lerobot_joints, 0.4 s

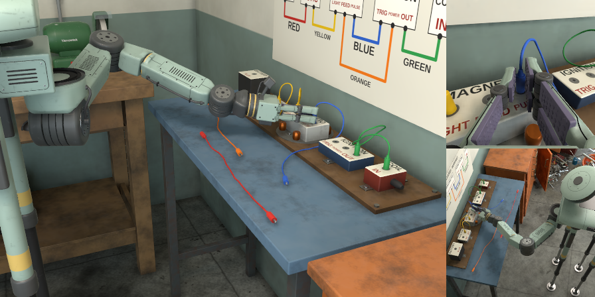R joints -71 104 105 117 18 -24 59, 875 32 85, 93 -35 -14, -35 -94 1, 12. Torso joints 590. Base. Camera 235 -1085 542, 30 86 -41, 94 -33 -1
{"j1.pos": -71.1, "j2.pos": 104.2, "j3.pos": 105.0, "j4.pos": 116.5, "j5.pos": 18.3, "j6.pos": -24.1, "j7.pos": 59.4, "grip.pos": 10, "t1.pos": 590.0, "forward.pos": 0.0, "left.pos": 0.0, "turn_left.pos": 0.0}

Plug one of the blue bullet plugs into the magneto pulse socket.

{"j1.pos": -71.0, "j2.pos": 104.8, "j3.pos": 105.0, "j4.pos": 116.7, "j5.pos": 17.9, "j6.pos": -24.5, "j7.pos": 59.5, "grip.pos": 19, "t1.pos": 590.6, "forward.pos": -0.1, "left.pos": 0.0, "turn_left.pos": 0.0}
